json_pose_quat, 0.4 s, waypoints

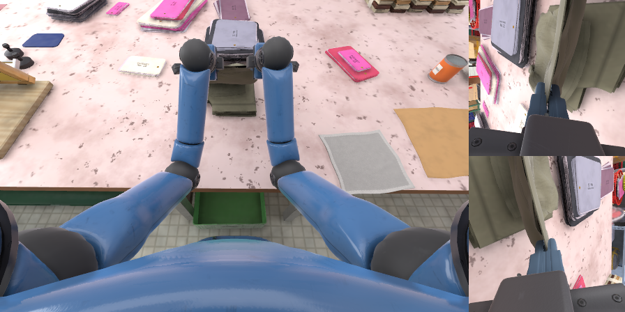R 704 -73 224, 74 13 -66, 66 1 75, 3. L 703 71 220, 74 -9 -66, -67 -1 -75, 7. Base. Head 0 60. Camera 97 0 651, 50 0 -87, 0 -100 0
{"right": {"position": [0.704, -0.073, 0.224], "rotation": [0.250, 0.621, 0.666, 0.327], "gripper": 0.003}, "left": {"position": [0.703, 0.071, 0.220], "rotation": [0.257, -0.635, 0.654, -0.321], "gripper": 0.007}, "base": [0.000, 0.000, 0.000], "head": [0.000, 1.050]}

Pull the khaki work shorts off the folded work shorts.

{"right": {"position": [0.752, -0.077, 0.324], "rotation": [0.199, 0.639, 0.688, 0.280], "gripper": 0.000}, "left": {"position": [0.750, 0.066, 0.320], "rotation": [0.206, -0.663, 0.667, -0.271], "gripper": 0.000}, "head": [-0.002, 1.050]}
